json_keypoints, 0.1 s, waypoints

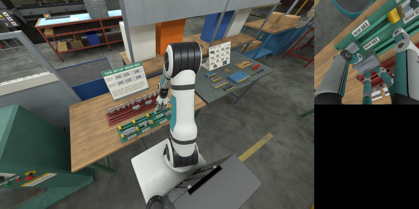R 471 -162 122, 1 0 -100, 100 -2 1, 25, tips 0 -22 146, 89 -29 145, 11 17 145, -10 17 145, -100 -33 140. Camera 8 149 877, 54 -30 -79, -49 -87 0
{"arm": {"points": [470.7, -162.1, 242.2, 448.7, -162.1, 122.1, 494.0, -162.8, 122.3], "thumb": [0.0, -22.0, 145.8], "index": [89.1, -28.9, 145.1], "middle": [10.6, 17.1, 144.7], "ring": [-9.5, 17.3, 145.2], "little": [-99.9, -32.6, 140.0]}}

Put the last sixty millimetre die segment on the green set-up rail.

{"arm": {"points": [441.1, -145.4, 242.2, 425.5, -145.6, 122.2, 456.0, -145.5, 122.2], "thumb": [0.0, 8.5, 124.6], "index": [88.8, -28.8, 145.2], "middle": [5.4, -6.8, 130.7], "ring": [-4.6, -9.7, 130.1], "little": [-99.7, -32.5, 140.4]}}
